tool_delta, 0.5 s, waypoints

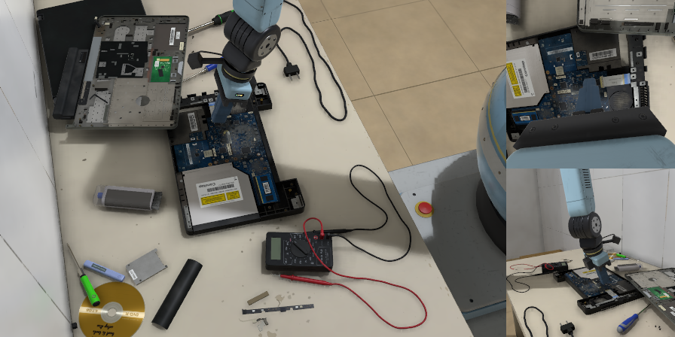R -74 942 779, -32 94 -14, -25 6 97, 0. Camera 994, 0 83 56, 100 0 0

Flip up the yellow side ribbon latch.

R497505513500500500501
